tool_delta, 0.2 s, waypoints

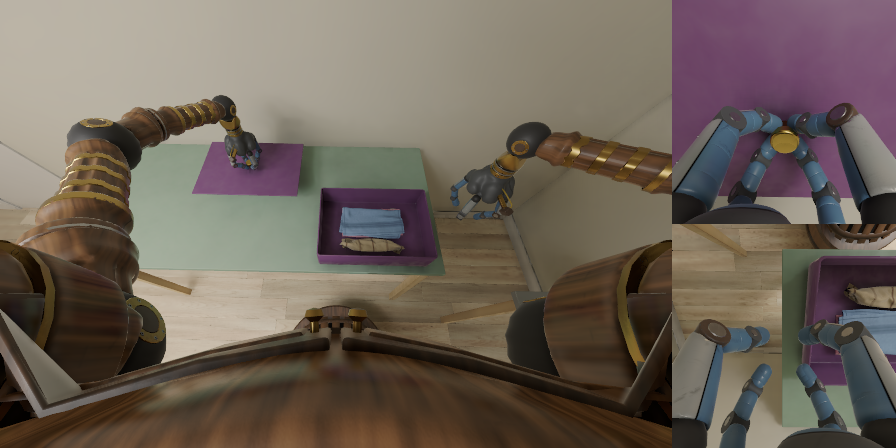R 452 659 405, 0 100 -5, -70 4 72, 56, tips 0 -38 179, 38 0 179, 0 38 179, -38 0 179. L -395 791 726, 0 100 0, -72 0 -70, 17, tips 0 19 174, 17 0 174, 0 -17 173, -18 0 174. Base. Head 0 62. Camera 1716, 0 89 46, 100 0 0

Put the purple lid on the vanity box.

R500500500t500500500i501500500m500500500r500500500 L500500499500500500485t500487492i477501486m501522485r523500484 B500500500 E501500
